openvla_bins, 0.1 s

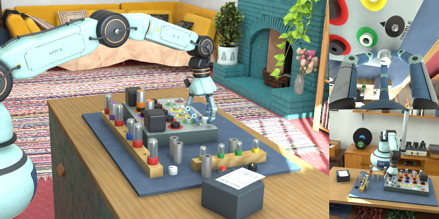R 137 31 1745, 8 96 25, 100 -9 3, 37, tips 0 -26 146, 23 13 147, -23 13 146. Base. Camera 646, 1 -95 -31

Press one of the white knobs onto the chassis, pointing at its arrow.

128 126 127 130 127 130 66 128 128 128 128 128 128 128 128 128 128 128 128
